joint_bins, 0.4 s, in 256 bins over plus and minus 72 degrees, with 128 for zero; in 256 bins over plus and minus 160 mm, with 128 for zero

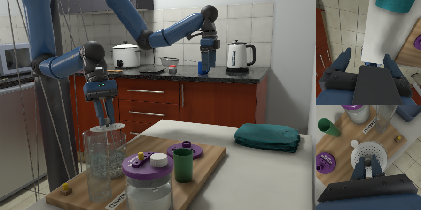R joints 16 -7 113 -9 -82 -160, 455 -359 185, 35 -26 -90, -60 -80 0, 20. L joints 2 30 85 0 -115 -2, 596 229 280, 0 0 -100, 0 -100 0, 94. Torso joints 833. Base. Camera 996 -1082 456, -44 87 -25, 90 44 -4

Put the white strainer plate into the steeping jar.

130 127 121 128 137 128 1 128 128 128 128 128 128 255 128 128 128 128
